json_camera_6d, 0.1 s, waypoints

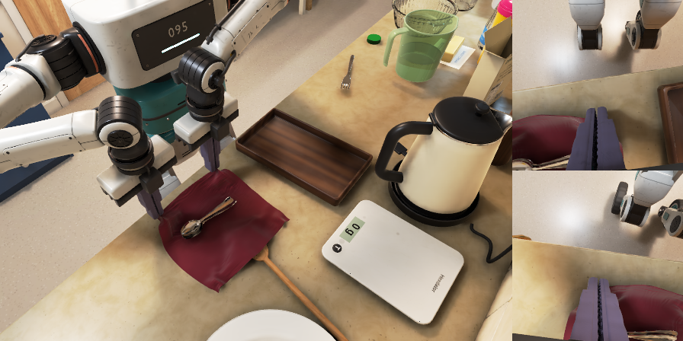R -206 81 755, -2 59 81, 66 -60 46, 2. L -98 -15 829, -3 59 81, 66 -60 46, 2. Base. Camera 672, -5 -64 -77
{"right": {"position": [-0.206, 0.081, 0.755], "rotation": [-0.752, -0.543, 0.373, 0.658, -0.599, 0.456], "gripper": 0.002}, "left": {"position": [-0.098, -0.015, 0.829], "rotation": [-0.754, -0.545, 0.368, 0.656, -0.599, 0.459], "gripper": 0.002}, "base": [0.000, 0.000, 0.000]}

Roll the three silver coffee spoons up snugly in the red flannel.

{"right": {"position": [-0.169, 0.093, 0.716], "rotation": [-0.739, -0.630, 0.240, 0.659, -0.600, 0.453], "gripper": 0.000}, "left": {"position": [-0.062, -0.004, 0.790], "rotation": [-0.740, -0.628, 0.239, 0.657, -0.601, 0.456], "gripper": 0.000}, "base": [0.000, 0.000, 0.000]}
